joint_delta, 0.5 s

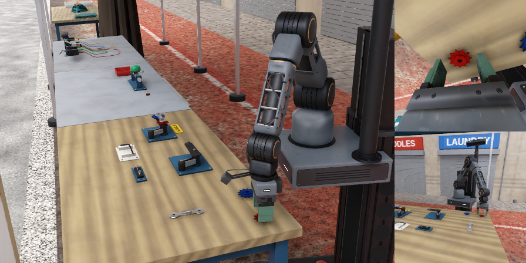R joints -54 34 114 0 31 56, 303 335 30, 0 0 -100, -4 -100 0, 66. Torso joints 524. Base. Camera 547 1387 698, -6 -93 -37, -100 8 -4

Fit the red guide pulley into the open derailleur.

R500525496500479500460 B500500500
